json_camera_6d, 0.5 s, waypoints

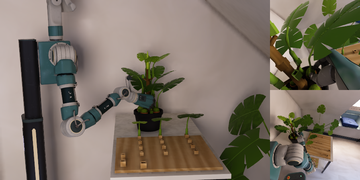R 89 79 1907, 29 39 88, 95 0 -31, 0, tips 16 37 124, 17 57 125, 7 45 63, -10 43 56, -22 42 51. Base. Camera 594, -2 -98 -19
{"arm": {"position": [0.089, 0.079, 1.907], "rotation": [0.122, -0.922, 0.368, 0.949, 0.001, -0.314], "gripper": 0.000, "thumb": [0.016, 0.037, 0.124], "index": [0.017, 0.057, 0.125], "middle": [0.007, 0.045, 0.063], "ring": [-0.010, 0.043, 0.056], "little": [-0.022, 0.042, 0.051]}, "base": [0.000, 0.000, 0.000]}

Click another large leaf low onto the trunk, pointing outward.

{"arm": {"position": [0.089, 0.085, 1.909], "rotation": [0.126, -0.924, 0.360, 0.950, 0.007, -0.313], "gripper": 0.000, "thumb": [0.018, 0.052, 0.118], "index": [0.019, 0.040, 0.119], "middle": [0.007, 0.045, 0.063], "ring": [-0.010, 0.043, 0.056], "little": [-0.021, 0.042, 0.051]}, "base": [0.000, 0.000, 0.000]}
